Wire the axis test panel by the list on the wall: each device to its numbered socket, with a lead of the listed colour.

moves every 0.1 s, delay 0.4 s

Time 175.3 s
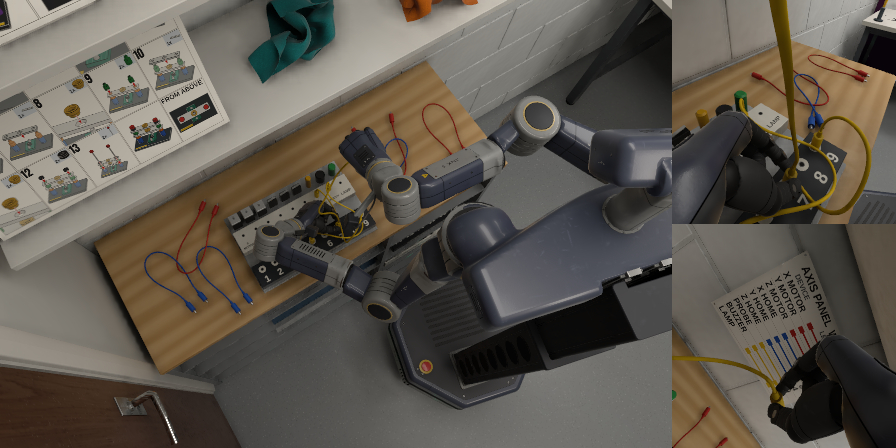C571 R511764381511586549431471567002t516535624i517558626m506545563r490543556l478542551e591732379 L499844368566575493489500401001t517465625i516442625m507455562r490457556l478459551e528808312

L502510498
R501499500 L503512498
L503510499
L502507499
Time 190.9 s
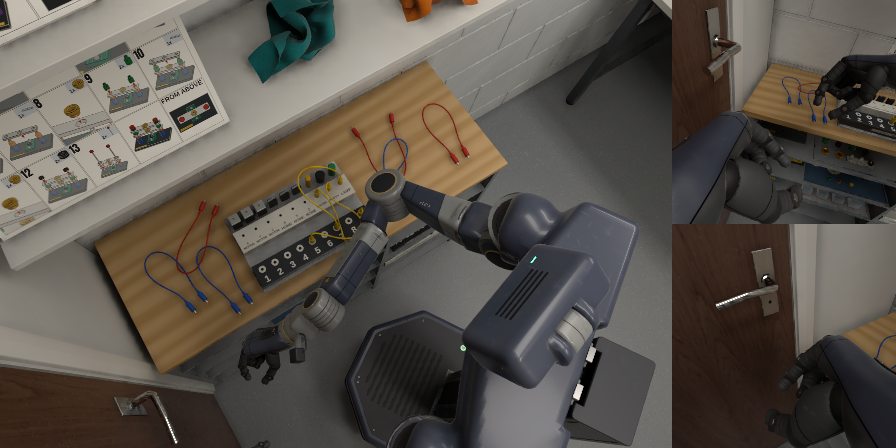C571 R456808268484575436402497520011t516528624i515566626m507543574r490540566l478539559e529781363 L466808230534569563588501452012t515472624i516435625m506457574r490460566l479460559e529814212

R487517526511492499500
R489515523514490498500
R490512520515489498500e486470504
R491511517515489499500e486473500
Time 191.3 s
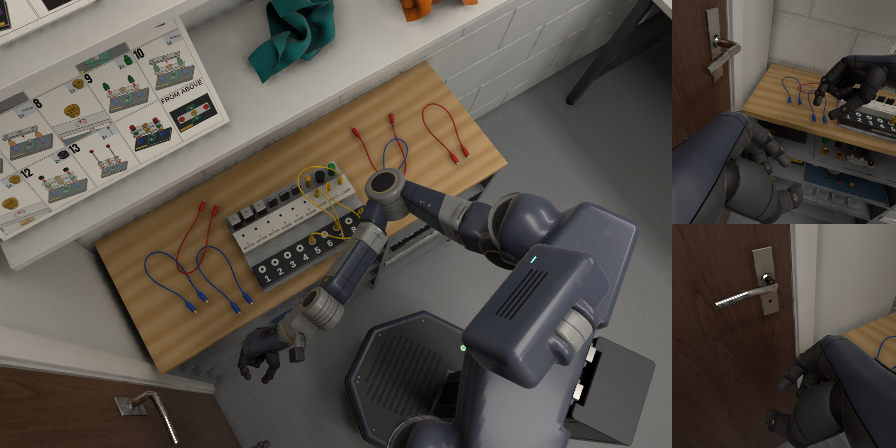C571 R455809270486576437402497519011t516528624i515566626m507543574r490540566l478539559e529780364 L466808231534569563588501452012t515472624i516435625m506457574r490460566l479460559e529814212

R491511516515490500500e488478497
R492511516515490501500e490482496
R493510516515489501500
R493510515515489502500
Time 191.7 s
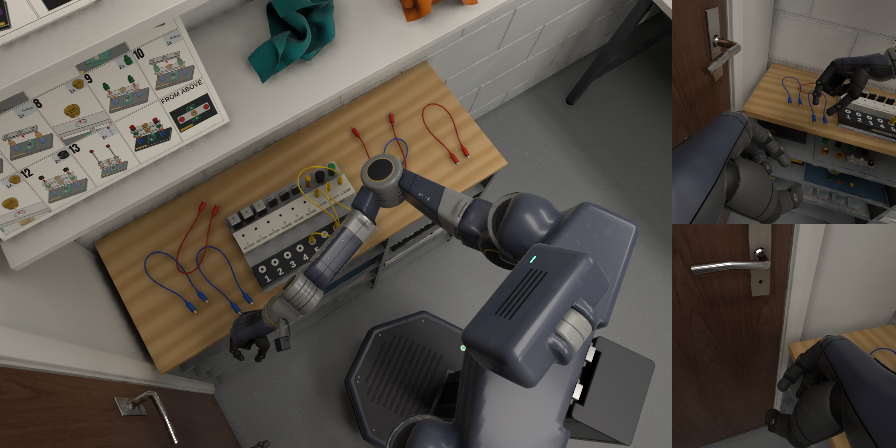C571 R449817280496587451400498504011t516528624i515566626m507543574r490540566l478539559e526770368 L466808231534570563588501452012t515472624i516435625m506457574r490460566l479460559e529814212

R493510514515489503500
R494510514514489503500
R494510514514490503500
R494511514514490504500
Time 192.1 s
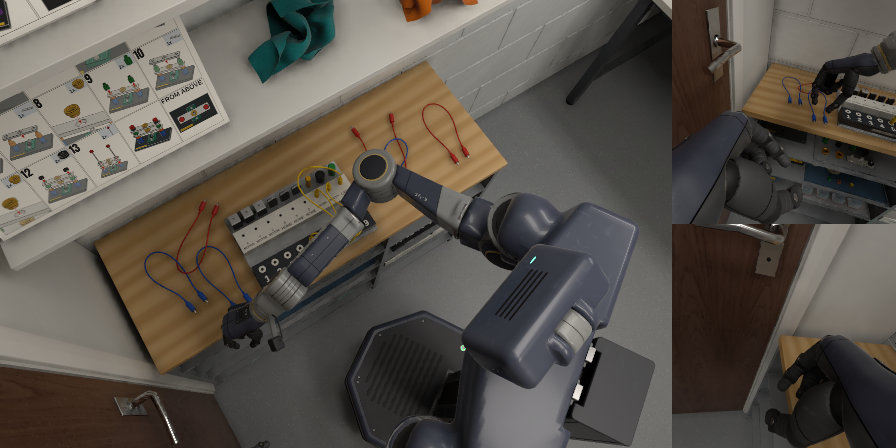C571 R446822288502596472401498488011t516528624i515566626m507543574r490540566l478539559e521762366 L466808230534569563588501452012t515472624i516435625m506457574r490460566l479460559e529814212

R494511514515489505500
R494511515514489506500e496495495
R494511515514489506500e497495496
R495512515514489507500e498498497
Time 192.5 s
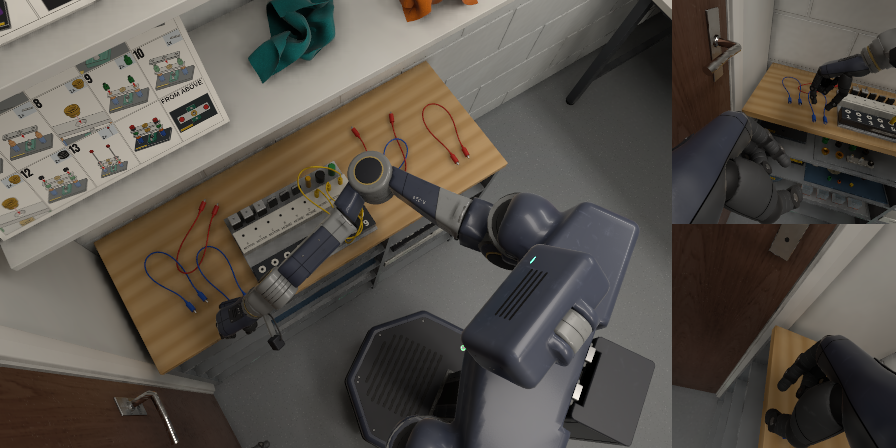C571 R442827295501600494404499471011t515528624i515566626m507543574r490540566l478539559e518759363 L466808231534569563588501452012t515472624i516435625m506457574r490460566l479460559e529814212

R495514516513489507500
R494515517512490507500
R493516519512490508500
R493518519512490509500
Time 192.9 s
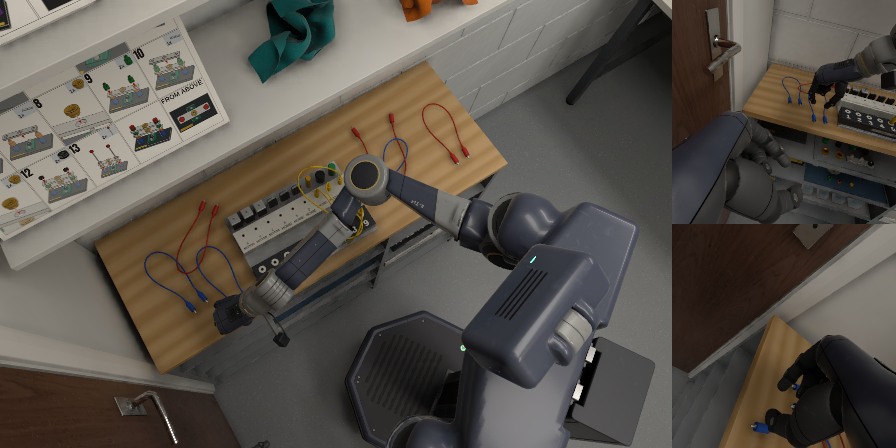C571 R438833302492599515410499456011t515528624i515566626m507543574r490540566l478539559e517757361 L466808231534570563588501452012t515472624i516435625m506457574r490460566l479460559e529813212

R496524515509492507500
R498527509506494505500
R500518503503497503500
hold
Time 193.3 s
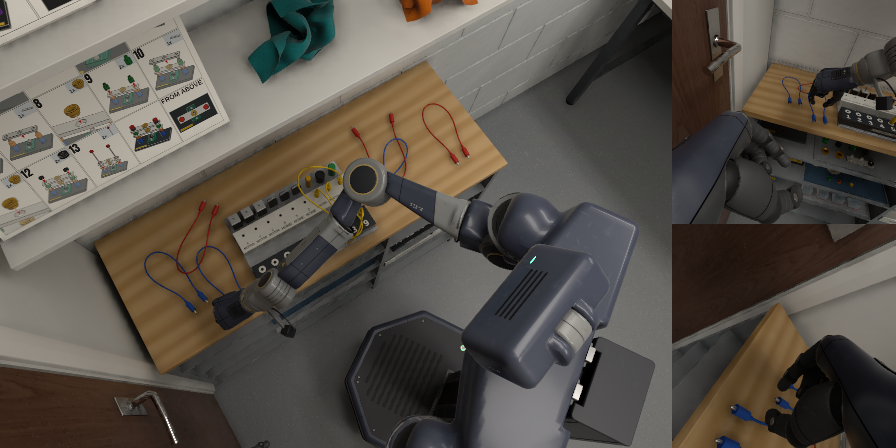C571 R435839310478592531419500442011t515528624i515566626m507543574r490540566l478539559e517758361 L466808231534569563588501452012t515472624i516435625m506457574r490460566l479460559e529814212

R502499500
R502499500500500500500
R501500501
R501507502e499503496
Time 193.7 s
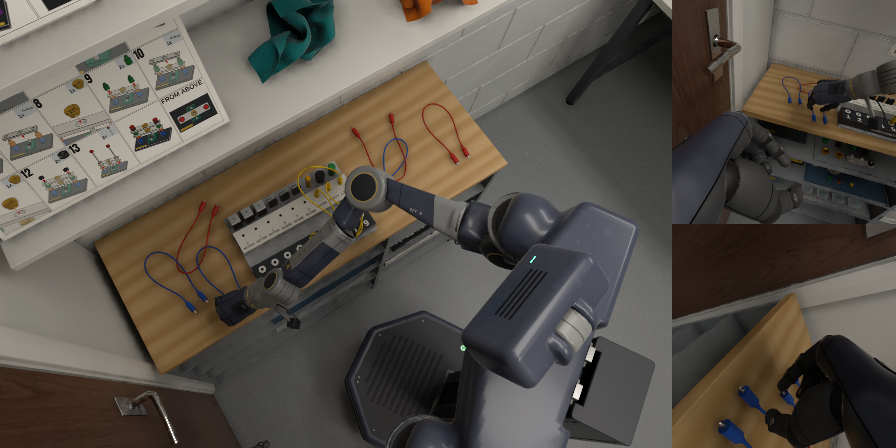C571 R432849315468587538424500434011t515528624i515566626m507543574r490540566l478539559e518765360 L466808231534570563588501452012t515472624i516435625m506457574r490460566l479460559e529814212

R502514503501501501500e501509495
R501516503501502501500e502512493
R501514502500502501500e501512493
R501511501500501501500
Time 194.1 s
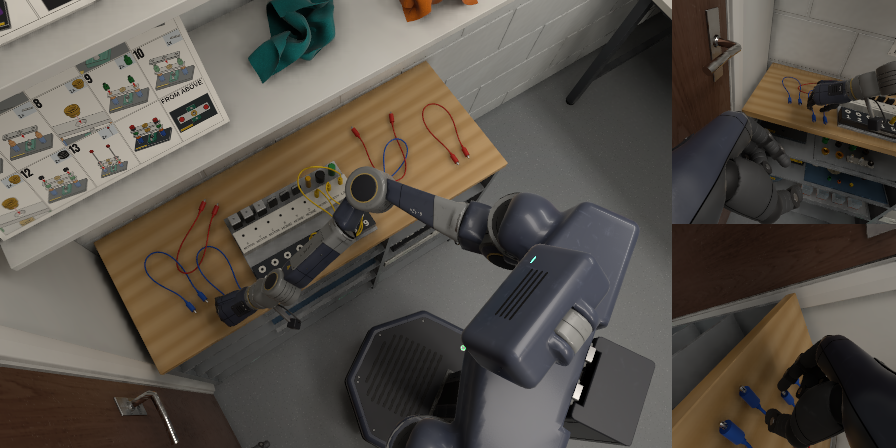C571 R432849314468587538425500434011t515528624i515566626m507543574r490540566l478539559e518765360 L466808231534569563588501452012t515472624i516435625m506457574r490460566l479460559e529814212

R501509501
hold
hold
hold
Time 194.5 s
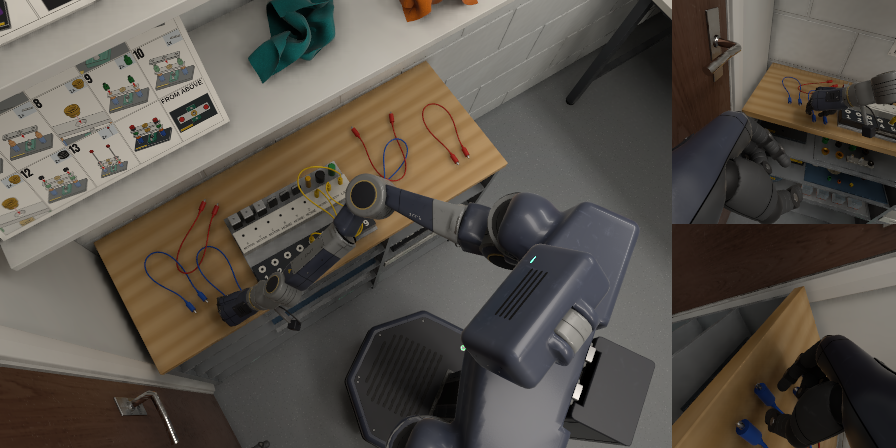C571 R432855316468586539423500436011t515528624i515566626m507543574r490540566l478539559e519770357 L466808231534569563588501452012t515472624i516435625m506457574r490460566l479460559e529814212

hold
Rt500503500i500496500
Rt500504500i500495500
Rt500504500i501494500
Rt500504500i501493500
Rt500504500i501493499
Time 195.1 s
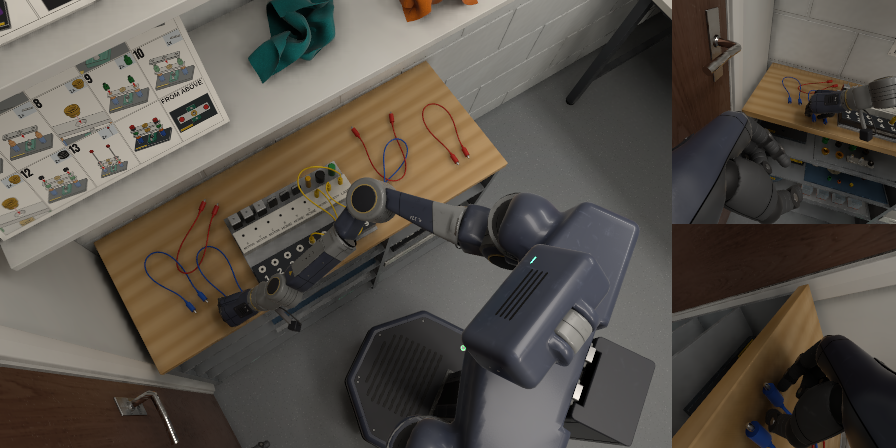C571 R432857316467586539423500436011t515528624i515565625m507543574r490540566l478539559e519771356 L466808231534569563588501452012t515472624i516435625m506457574r490460566l479460559e529814212

R502501501i501492499
Rt500501500i501496499
Rt501506498i502490497m500500499r500500499
Rt501513495i503484494m500500497r500500497l501500497
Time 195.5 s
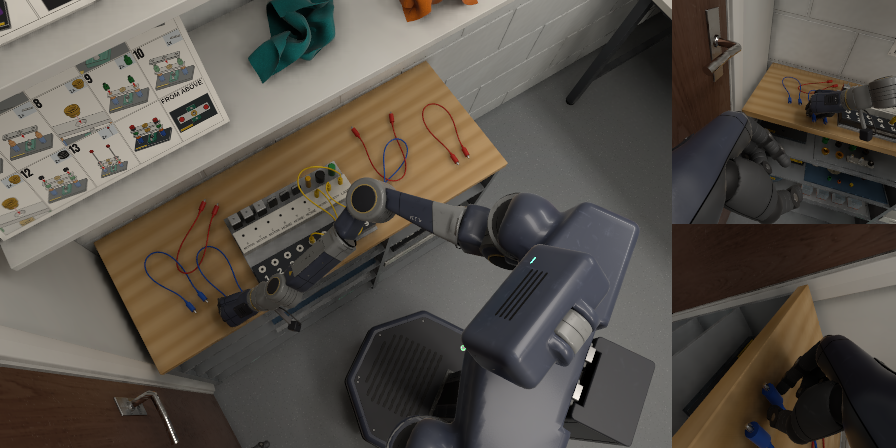C571 R432857315467586539423500436004t515533624i515561626m507543574r490540566l478539559e519771356 L466808230534569563588501452012t515472624i516435625m506457574r490460566l479460559e529814212

Rt501517494i503481493
Ri503482493m500500497r500500497
Ri503482493m500500497r500500497l501501498
Rt502516495m500500497l501501498
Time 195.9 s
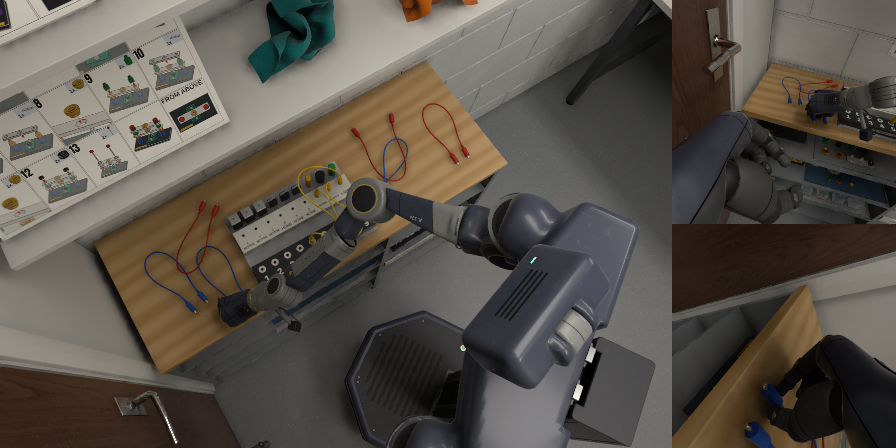C571 R432857316467586539423500436002t515534624i516558626m507543574r490540566l478539559e519771356 L466808230534569563588501452012t515472624i516435625m506457574r490460566l479460559e529814212

Rm500500497r500500497l500500498
Rm500500497r500500497l500500498
R502499501 L501497500
R502490501t502516494m500500497r500501497l500501498 L501482500500499500500
R502477501499501500500t502514495i503485494m500500497 L501466502500498500500
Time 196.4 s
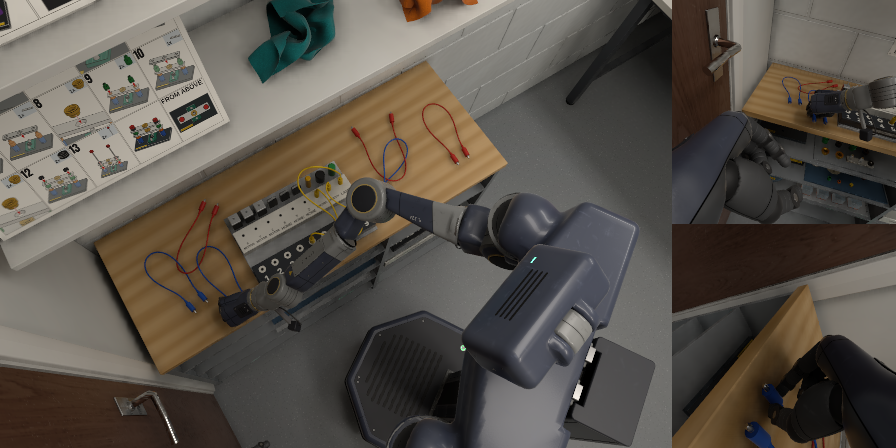C571 R432857316467586539423500436001t515535624i516557626m507544569r490540561l479540555e519771356 L466808230534569563588501452012t515472624i516435625m506457574r490460566l479460559e529814212

R501461501498502500500t501509498i502490497l500501498 L498460510499497501500
R501452501497503499500t501507498i501492497m500501498r499501499e496467515 L494460519499495501500
R501446501495505499500t501508498i501491497e497464515 L489465529499494500500
R501444500494506499500t501510496i501489496r499502499e500467514 L485471535500494500500
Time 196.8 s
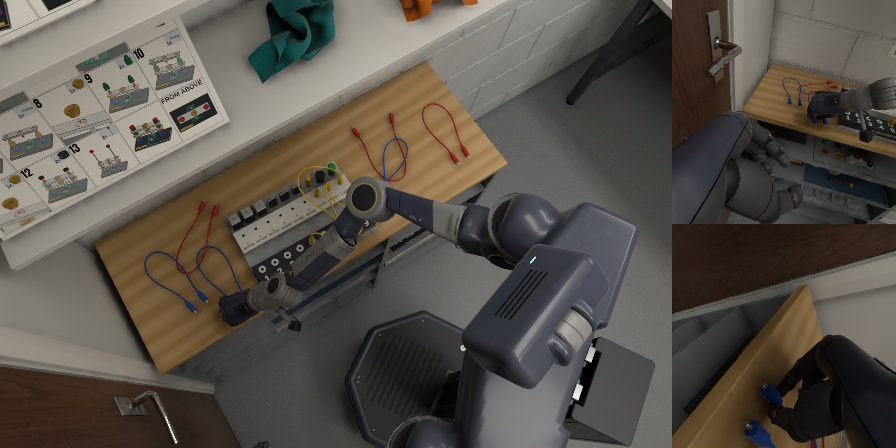C571 R432856316467586539423500436001t515535624i516557626m507544566r491540558l479540553e519771357 L466805230534569564588501452012t515472624i516435625m506457574r490460566l479460559e528813211

R501443500494506499500t501512496i502487496e501468512 L483476539500494501500
R500444501494506499500t501514495i502486495e501469509 L483480540499493501500
R500444501494506499500t502516495i503484494e503471509 L482485542499492501500e478492496
R499443502494506500500t502514496i503486495e503473508 L481490543499492501500
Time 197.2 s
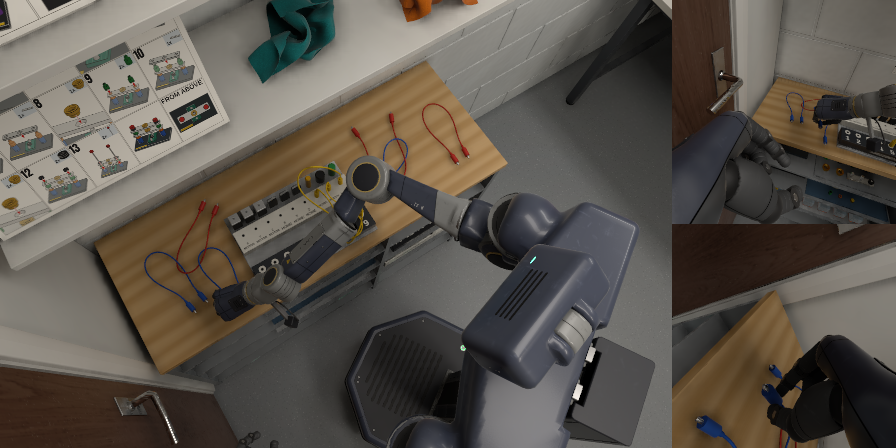C571 R432837316470588536420497440002t515534624i516557626m507545563r490542556l478541551e519758364 L462789238529571564591500458012t515472624i516435625m506457574r490460566l479460559e521810204

R497443502493507500500t501512497i502488496 L480494543499492501500
R494444503492507500500t501510497i501490496l500501500e502476502 L479497543499491501500
R492445503492507500500t501508498i500492498e501476499 L479502543499491500500
R489445504493507501500e501477497 L479504543499491500500
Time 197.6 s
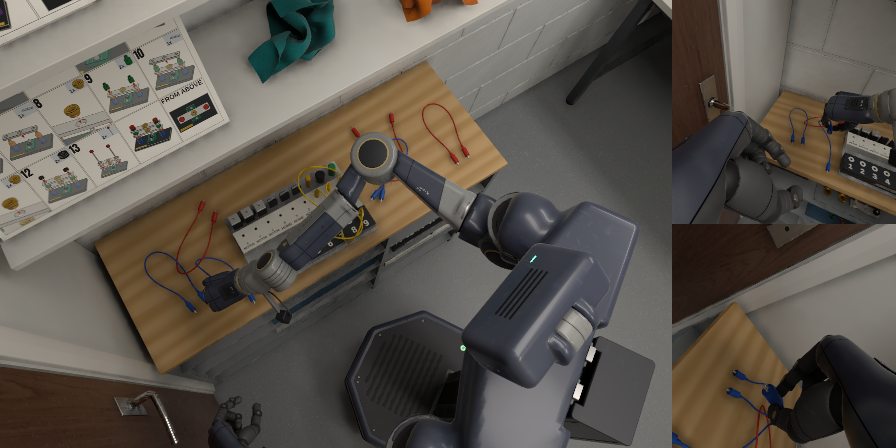C571 R432813316474591531415493448002t515534624i516557626m507545563r490543556l478541551e520745369 L454780255522572566595500467012t515472624i516435625m506457574r490460566l479460559e512806201

R490445504493507501500l500500501e500479495 L479506543498491501500
R492444503493507501500i502491497r500500501e500482495 L479509542498491501500
R495444503493508501500e501481495 L480514541498491501500
R498444502493508502500e502480495 L481520539498491501500
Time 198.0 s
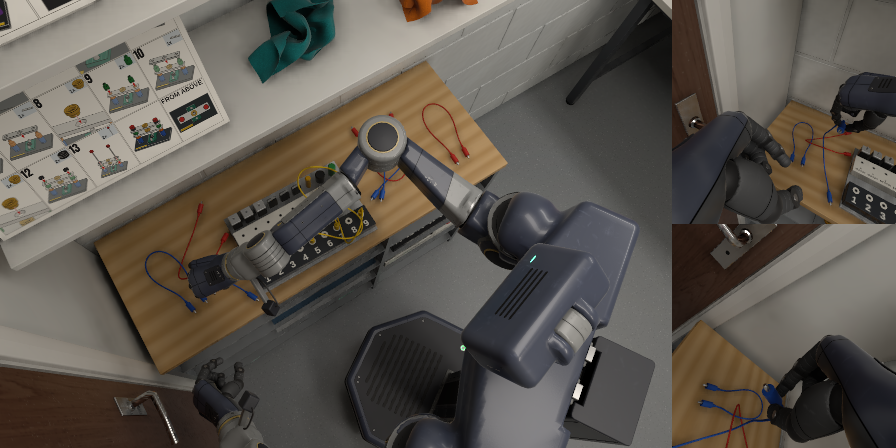C571 R429788317476594523410487458002t515534624i516558626m507545563r490543556l478542551e521734371 L444779274515573566598500479012t515472624i516435625m506457574r490460566l479460559e501803204

R500444502493507502500e502481494 L483528534498491501500
R501450501493507502500e503482494 L486535528498491500500
R502481501493507503500e503494501 L492542517499492500500
R502517500494506503500e502510508 L497548508499492501500
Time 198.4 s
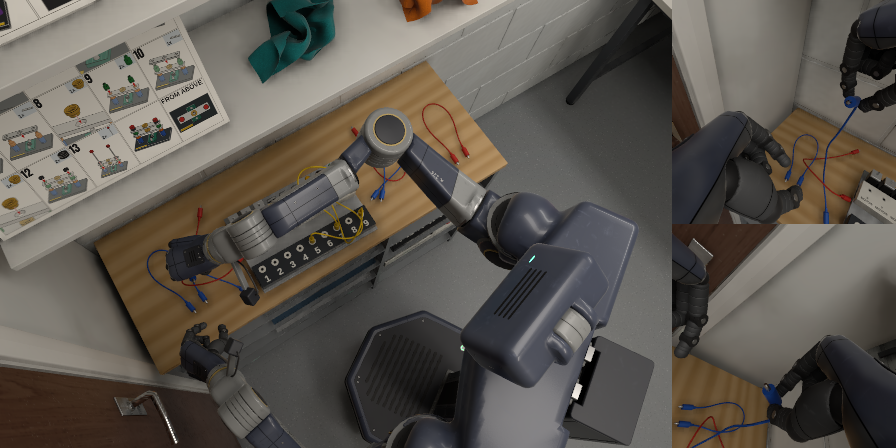C571 R425765318477596515406483470002t516534624i516557626m507545563r490543557l478542552e522725369 L434783293506575566600500491012t515472624i516435625m506457574r490460566l479460559e492800211

R501542501494506502500t501510497i501490497r500500499e501520511 L499551502498492500500
R501550502494506502500t501508497i501492497e500523510 L501550501498493500500
R502543501495505502500e501519508 L502550499498493500500
R503527500496504502500i501492497e500515505 L502549499498493500500
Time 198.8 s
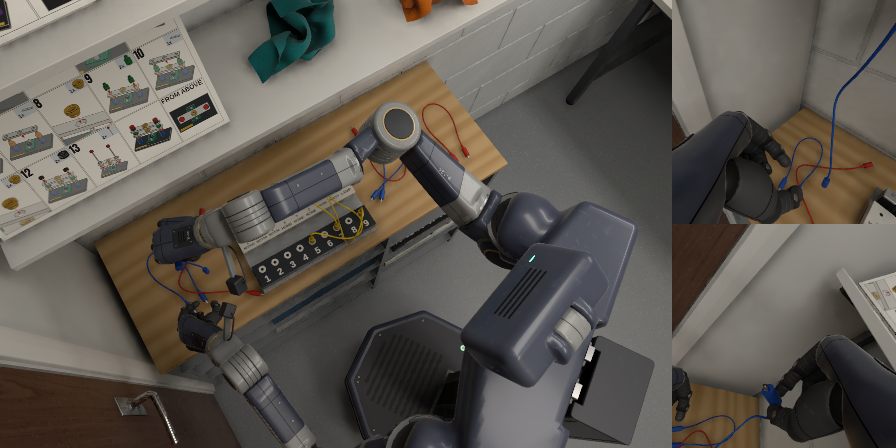C571 R425747318475597507404477483002t516534624i517557626m507545563r490543557l478542552e523718368 L428797305498576565600500503012t515472624i516435625m506457574r490460566l479460559e492802218

R503502499497503502500e500505502 L502548500499494500500
R502482500498502502500 L502547500499495500500
R501477500 L502541499499496500500
R501482500 L501533499
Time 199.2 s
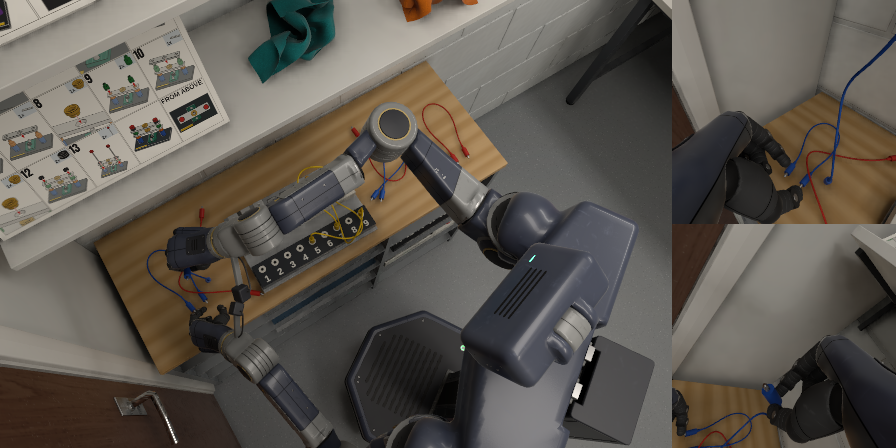C571 R425765318473596501404473493002t516534624i516557626m507545563r490543556l478542552e524726372 L427819306491578562599500514012t515472624i516435625m506457574r490460566l479460559e505810221

R501490500 L501518500
R501497500 L501506500
hold
hold
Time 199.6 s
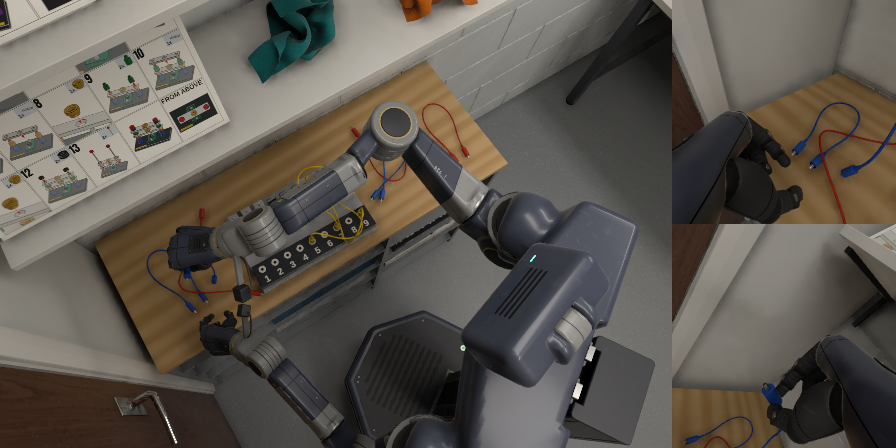C571 R425762318470595499405470497002t516534624i516557626m507545563r490543556l478542552e524726373 L427839306487579560598500521012t515472624i516435625m506457574r490460566l479460559e514813224

R502499500
hold
L501498499
R502499500
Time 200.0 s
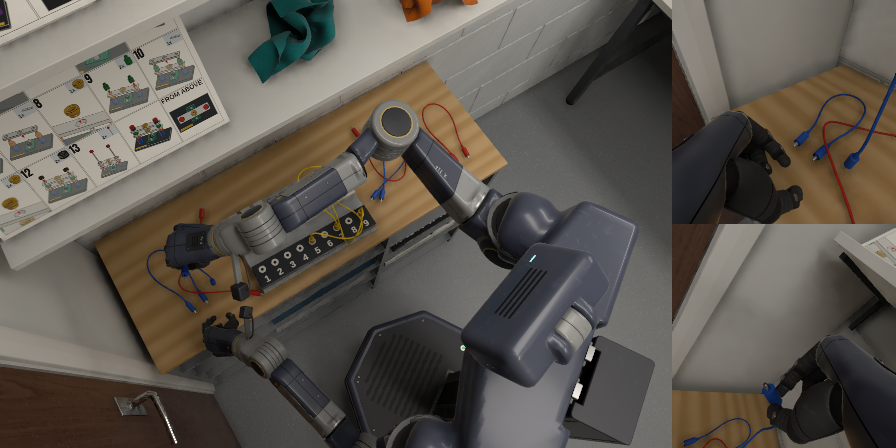C571 R425760318470596499405470497002t516534624i516557626m507545563r490543556l478542552e524725372 L427844306487579560598500521012t515472624i516435625m506457574r490460566l479460559e515814224

hold
hold
hold
hold
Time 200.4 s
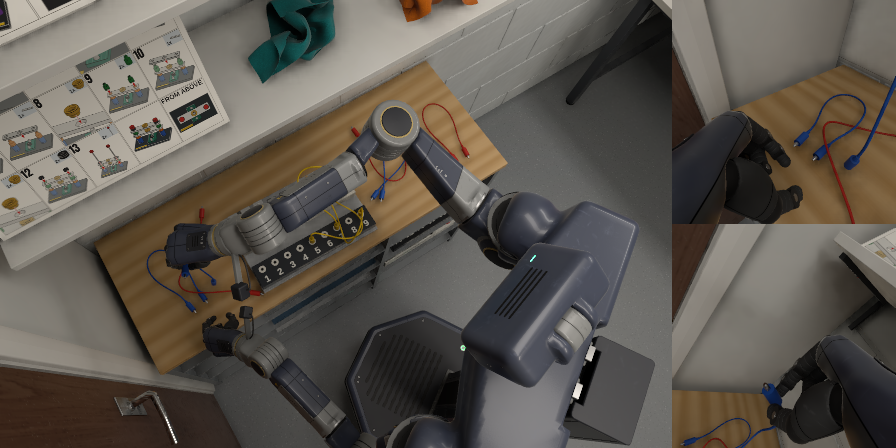C571 R425759318470596499405470497002t516534624i516557626m507545563r490543556l478542552e524725372 L427844306487579560598500521012t515472624i516435625m506457574r490460566l479460559e515814224

L494504512501504504500
L487509524503509508500
R501500500 L486511527504512510500
L487511526504513510500
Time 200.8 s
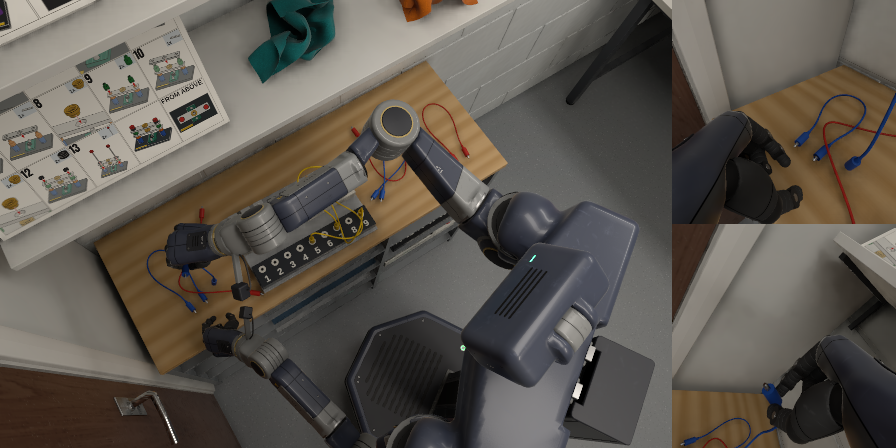C571 R425759318470596499405470497002t516534624i516557626m507545563r490543556l478542552e524725372 L427844305487579560598500521012t515472624i516435625m506457574r490460566l479460559e515814224

L490510526505512509500
R502499499 L493509526505511508500
L497508523504508506500
L499506520502504504500
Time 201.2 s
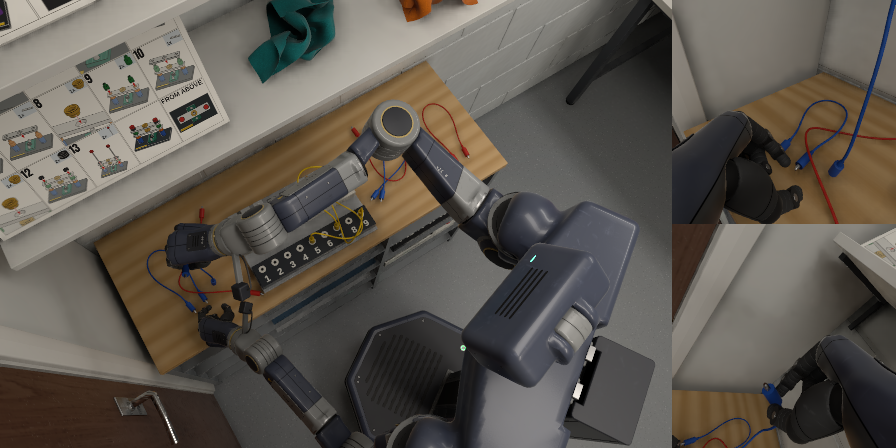C571 R425759318470596499405470497002t516534624i516557626m507545563r490543556l478542552e524725372 L422847314487575564599509510012t515472624i516435625m506457574r490460566l479460559e509812225

L501504516
L502503512
L501501506
hold
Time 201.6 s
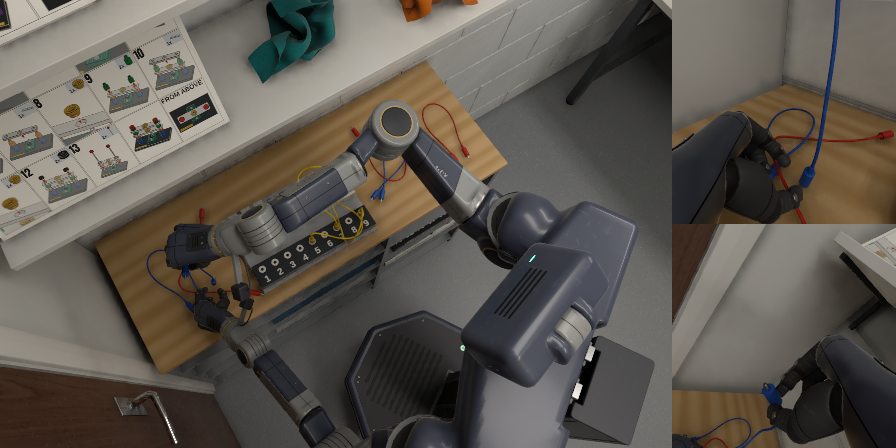C571 R425760318470596499405470497002t516534624i516557626m507545563r490543556l478542552e524725372 L419851325489570571598520495012t515472624i516435625m506457574r490460566l479460559e500809228

hold
hold
Lt500494500i500504500
hold
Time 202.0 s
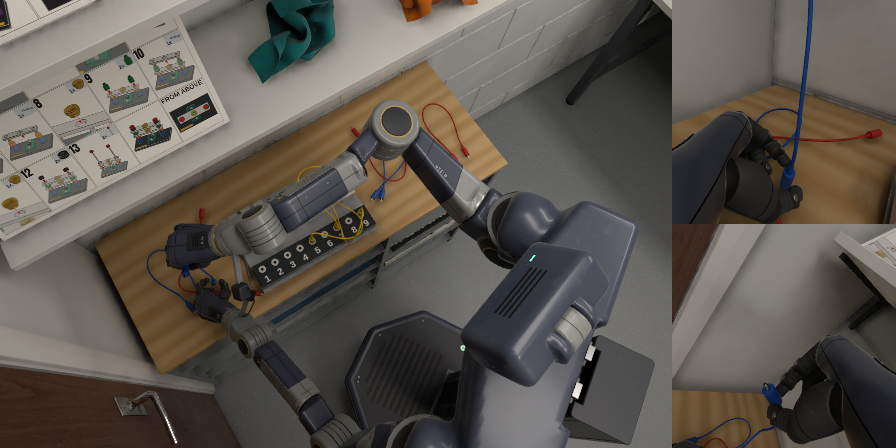C571 R425759318470596499405470497002t516534624i516557626m507545563r490543556l478542552e524725372 L419853331489569571598521495012t515472624i516435625m506457574r490460566l479460559e500809234

Li500504500
Lt500495500i500505500
Lt500496500i500505500
Lt500499500i500502500
Lt500494498i501506498m500500499r500500499
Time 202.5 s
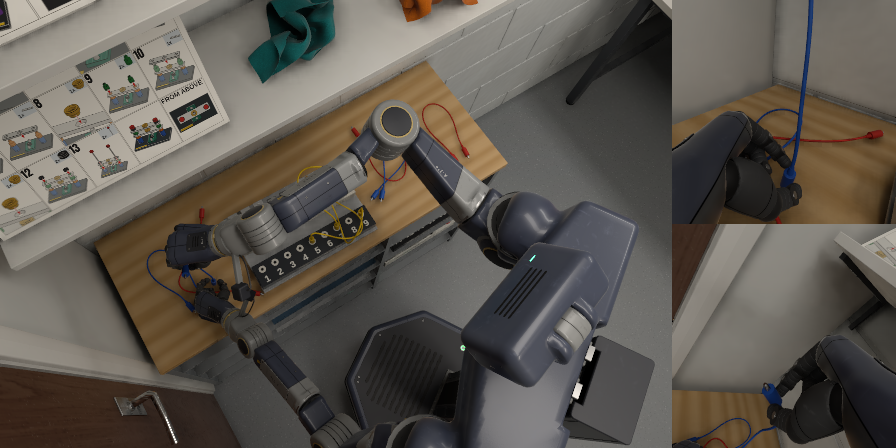C571 R425759318470596499405470497002t516534624i516557626m507545563r490543556l478542552e524725372 L419853330489569571598521495006t515468624i516437625m506457574r490460566l479460559e500809234

Lt501487495i502512495m500500497r500500497l500500497
Lt502482493i503516493
Lt502483494i503515494m500500497r500500497
Lt502483494i503516494m500500497r500500497l501499498
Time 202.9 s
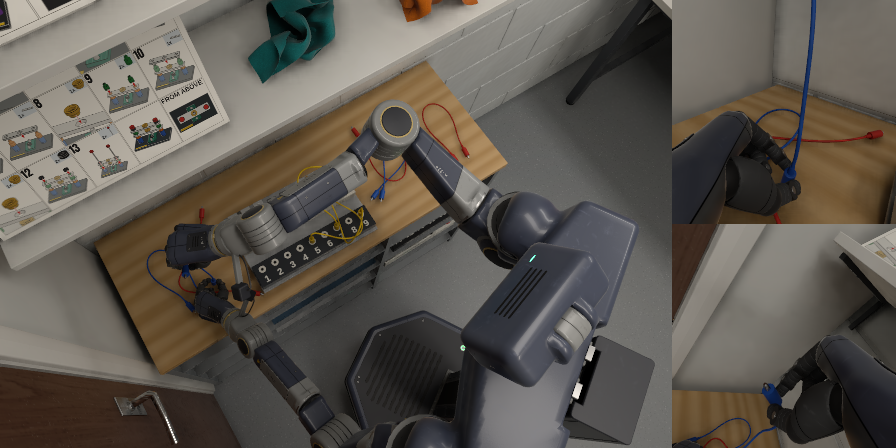C571 R425759318470596499405470497002t516534624i516557626m507545563r490543556l478542552e524725372 L419853330489569571598521495003t515466625i515440626m506457574r490460566l479460559e500809234

Lm500500497r500500497l501499498
Lm500500497r500500497l501499498
Lm500500497r500500497l500500498
hold
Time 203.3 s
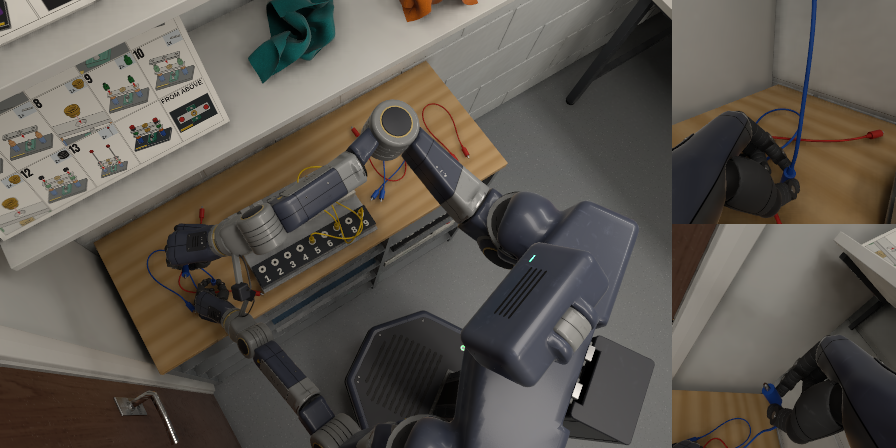C571 R425760318470596499405470497002t516534624i516557626m507545563r490543556l478542552e524725372 L419853330489569571598521495001t515464624i516441625m506456571r490460563l479460557e501809234

R502508501501499500500 L501493500m500500497r500499497l500500498
R502523503502498499500e500510503 L501482500499500501500
R501536505503495498500e500515504 L499472496496501504500e491496488
R501542505505491498500e500519505 L496467489492502508500m500499498r500499499l500499499e490495483
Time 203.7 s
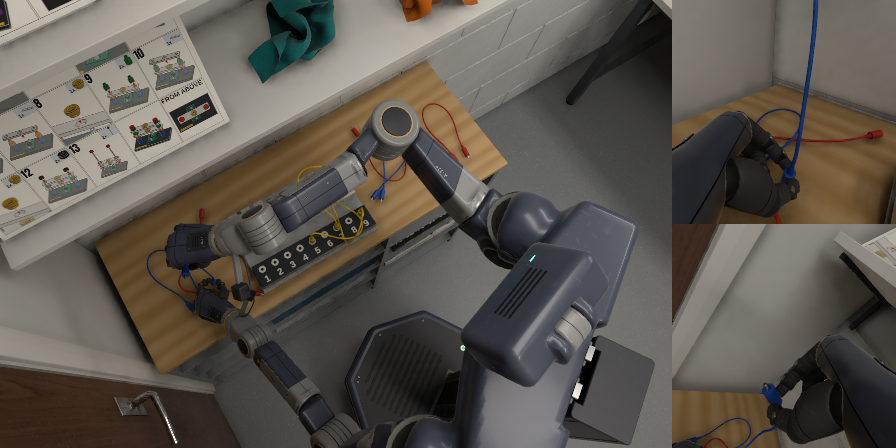C571 R425759318470596499405470497002t516534624i516557626m507545563r490543556l478542552e524725372 L419853330489569571598521495001t515464624i517441625m506456567r490460560l479459554e501809234

R501544505506488498500e500521504 L491468480489502511500e492495482
R501543505507486498500e499521503 L488473474488502513500e495495482
R502540505508486498500e499520501 L487479471488502514500t503483494r499499499l500500499e497496482
R502539504508487498500e498519500 L487483472489502515500e499497484
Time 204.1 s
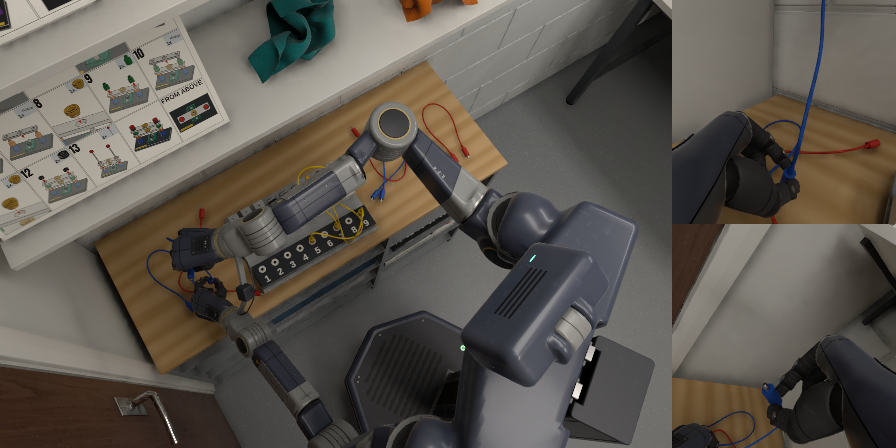C571 R425771319472596501404473490002t516534624i516557626m507545563r490543556l478542552e524728373 L418844329486572568597525493001t515464624i517441625m506456564r490459557l479459552e499808231

R502538504508487499500e498519499 L487484473490502515500
R501536504508486500500e498519498 L488485473490502516500
R502535504508486500500e499519498 L489485474491502516500
R502534503508486500500e499520497 L490483477492502516500
